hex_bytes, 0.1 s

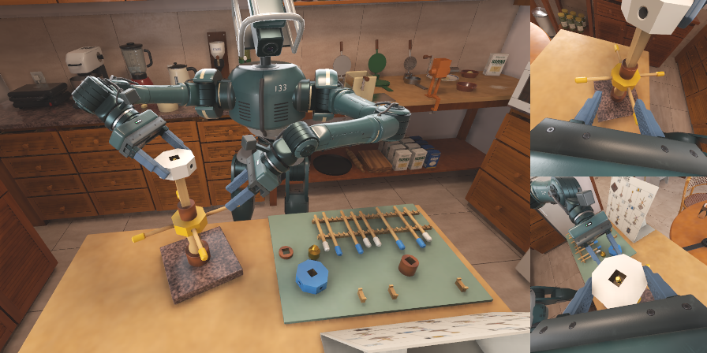R -206 307 515, 73 64 -23, -30 0 -95, 80. L -90 402 511, -76 65 -8, -10 0 99, 58. Base. Camera 655, -2 56 83, 100 3 0

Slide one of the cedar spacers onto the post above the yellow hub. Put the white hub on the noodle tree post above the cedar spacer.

77E80186F8008008005D680080080080080080079D800800800
